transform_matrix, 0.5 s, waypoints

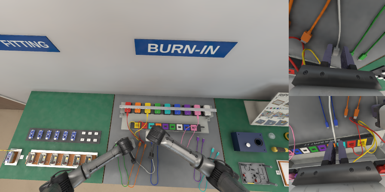R 257 -55 149, 0 0 -100, 4 100 0, 11. L 217 109 24, 7 2 -100, -27 96 0, 26. Base. Head 0 69. Camera 216 0 941, 36 0 -93, 0 -100 0
right matrix: -0.999 0.039 0.000 0.257 0.039 0.999 0.002 -0.055 0.000 0.002 -1.000 0.149; gripper: 0.011
left matrix: -0.960 -0.270 0.070 0.217 -0.270 0.963 0.020 0.109 -0.073 0.000 -0.997 0.024; gripper: 0.026
base: 0.000 0.000 0.000
head: -0.001 1.199

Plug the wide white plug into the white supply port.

right matrix: -0.999 0.039 -0.001 0.257 0.039 0.999 0.002 -0.055 0.001 0.002 -1.000 0.149; gripper: 0.000
left matrix: -0.960 -0.270 0.070 0.218 -0.270 0.963 0.020 0.108 -0.073 0.000 -0.997 0.014; gripper: 0.000
